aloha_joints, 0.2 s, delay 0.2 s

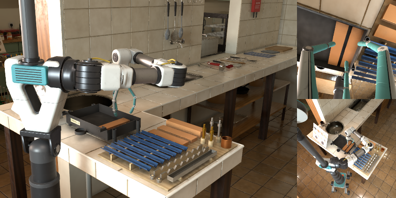R joints 82 51 -80 102 -95 94 3, 490 -186 131, 0 1 -100, -68 -74 -1, 86, tips 0 -49 200, 43 25 200, -43 25 200. Torso joints 465. Base. Camera -1115 -669 743, 93 20 -31, 21 -98 2
[1.429, 0.886, -1.404, 1.778, -1.650, 1.636, 0.052, 0.49, 0.000, -0.049, 0.200, 0.043, 0.025, 0.200, -0.043, 0.025, 0.200, 0.465, 0.000, 0.000, 0.000]

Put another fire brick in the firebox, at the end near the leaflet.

[1.439, 1.010, -1.407, 1.658, -1.640, 1.627, 0.159, 0.49, 0.000, -0.050, 0.200, 0.043, 0.025, 0.200, -0.043, 0.025, 0.200, 0.465, 0.000, 0.000, 0.000]
